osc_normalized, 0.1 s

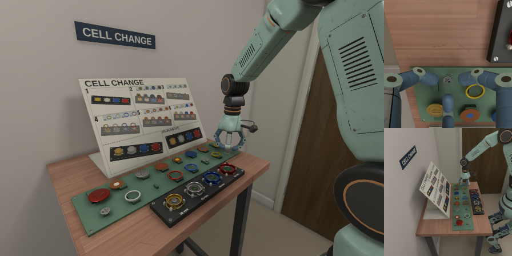R 365 -147 883, 0 0 -100, 51 86 0, 34, tips 0 -25 133, 22 13 133, -22 13 133. Base. Camera 27 396 1179, 67 -67 -31, -70 -71 3

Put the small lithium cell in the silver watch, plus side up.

[0.000, 0.000, 0.000, 0.000, 0.000, 0.000, 0.52, 0.000, 0.000, 0.000, 0.000, 0.000, 0.000, 0.000, 0.000, 0.000, 0.000, 0.000, 0.000]
